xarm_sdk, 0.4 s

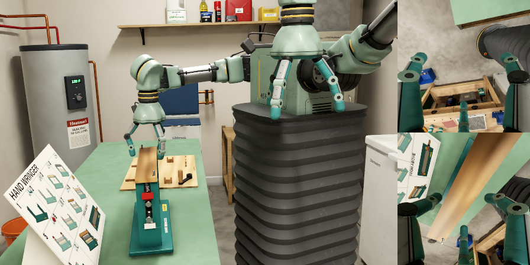R 494 -43 245, 1 -1 -100, -96 27 -1, 89, tips 0 -54 146, 45 26 146, -45 27 146. L 317 413 426, 0 0 -100, 0 -100 0, 142, tips 0 82 147, 71 -41 147, -71 -41 147. Base. Camera 747 994 539, -36 -91 -22, -93 37 -3
right.set_servo_cartesian([493.9, -43.1, 245.3, -179.3, -0.3, -105.4])
right.set_gripper_position(535)
right.move_thumb(0.0, -54.0, 146.1)
right.move_index(44.8, 26.3, 146.1)
right.move_middle(-45.0, 26.5, 146.2)
left.set_servo_cartesian([317.3, 412.5, 426.1, 179.9, 0.1, 0.1])
left.set_gripper_position(850)
left.move_thumb(0.0, 82.0, 146.6)
left.move_index(71.1, -41.0, 146.5)
left.move_middle(-71.1, -41.0, 146.5)
base.move(0.0, 0.0, 0.0)

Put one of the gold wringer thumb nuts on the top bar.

right.set_servo_cartesian([493.3, -42.3, 278.3, -180.0, -0.2, -104.9])
right.set_gripper_position(329)
right.move_thumb(0.0, -34.7, 146.5)
right.move_index(28.2, 16.6, 146.2)
right.move_middle(-29.1, 16.5, 146.3)
left.set_servo_cartesian([317.2, 412.5, 426.2, 179.9, 0.0, 0.1])
base.move(0.1, 0.1, 0.0)
